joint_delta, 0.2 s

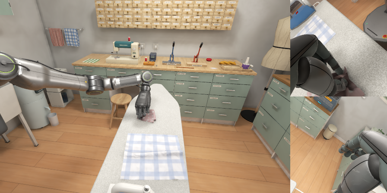R joints 121 7 35 13 -115 27, 708 44 1567, 0 0 -100, 100 0 0, 114, tips 18 -13 147, 25 124 148, 5 125 149, -15 125 145, -33 123 122. L joints 28 54 60 85 -109 -103, 554 599 898, 0 0 -100, 9 100 0, 2, tips 18 -42 148, 18 -71 150, 8 -52 88, -12 -48 79, -26 -46 71. Torso joints 772. Camera 686 -169 1469, -11 87 -48, 99 14 1

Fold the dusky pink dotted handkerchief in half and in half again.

R502500495500503500500 L502500489491500490498t500497500i501508499m500500500r500500500l500500501
